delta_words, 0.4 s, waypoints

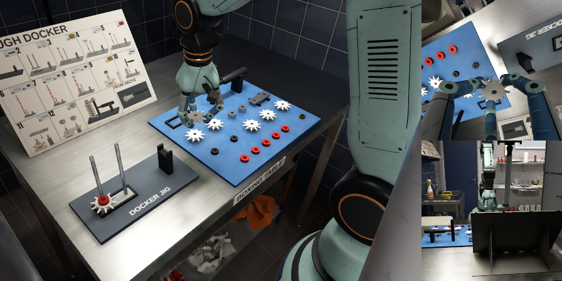R -13 450 617, 1 100 1, -99 1 15, 32, tips 0 -21 145, 23 11 146, -23 11 146. Base. Camera 598, 3 65 76, 100 -4 0

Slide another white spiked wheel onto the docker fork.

R left 110 up 50 near 81 tipnear 1 close 14t500501500i494499498m507499498 B500500500
